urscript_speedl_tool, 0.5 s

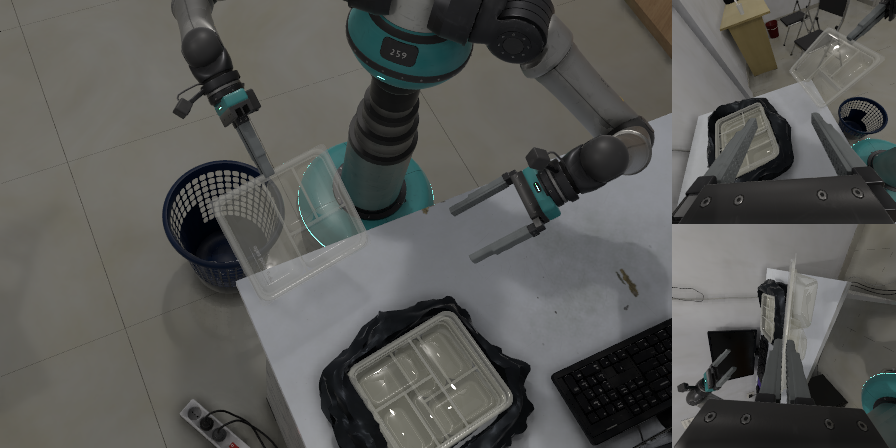R -33 1040 615, 49 46 -74, -27 89 37, 5. L 290 977 481, -77 58 -27, -24 14 96, 80. Camera 1985, 7 89 44, 100 -8 0

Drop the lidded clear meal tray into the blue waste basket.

speedl(in_tool([0.006, 0.206, -0.133, -0.19, 0.24, 0.16]), a=5) # right
rq_move(255) # right
speedl(in_tool([0.000, 0.000, 0.000, 0.00, 0.00, 0.00]), a=5) # left
rq_move(0) # left
